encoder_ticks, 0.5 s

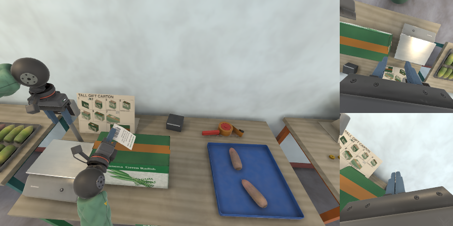R joints 14 -5 -18 124 -26 -51 139, 793 -74 427, 100 -2 0, -1 -54 84, 0. L joints 92 36 -82 98 92 -99 61, 800 118 472, 0 0 -100, 2 100 0, 47. Torso joints 783. Base. Camera 391 -316 915, 74 2 -68, 4 -100 2
2210,1989,1846,3457,1755,1464,3631,0,3092,2462,1114,3168,3099,927,2744,47,783,0,0,2048

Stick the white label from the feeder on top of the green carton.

2141,1981,1851,3413,1711,1572,3668,0,3086,2302,1098,3103,3081,947,2833,47,782,0,0,2048
